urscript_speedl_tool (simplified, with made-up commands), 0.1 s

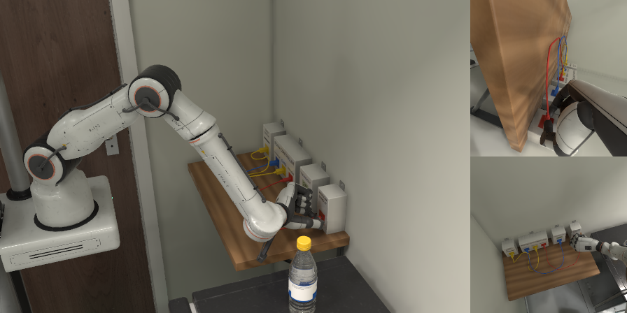R 208 894 1266, 85 44 28, -32 1 95, 0, tips 23 51 155, 26 80 158, 9 64 89, -15 61 79, -32 59 72. Base. Camera 936, -2 47 88, 100 4 0

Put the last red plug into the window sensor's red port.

speedl(in_tool([0.019, -0.003, -0.027, 0.04, 0.08, 0.04]), a=5)
rq_move(250)
set_thumb([0.000, 0.000, 0.000])
set_index([0.000, 0.012, -0.005])
set_middle([0.000, 0.000, 0.000])
set_ring([0.000, 0.000, 0.000])
set_little([0.000, 0.000, 0.000])
set_base([0.000, 0.000, 0.00])
